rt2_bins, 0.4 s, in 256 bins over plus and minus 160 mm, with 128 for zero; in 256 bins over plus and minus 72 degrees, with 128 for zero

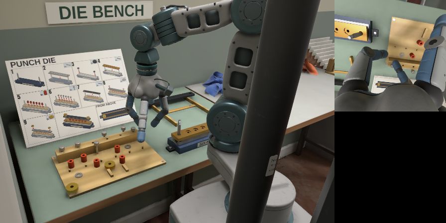R 421 152 99, 0 -1 -100, 45 89 0, 23, tips 0 -21 157, 124 0 138, 0 21 158, -124 0 138. Base. Camera -296 411 514, 81 -37 -44, -40 -92 4

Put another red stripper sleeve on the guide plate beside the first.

0 128 194 98 128 128 137 219 128 128 128 128 128 128 128 128 128 128 128 128 128 128 128
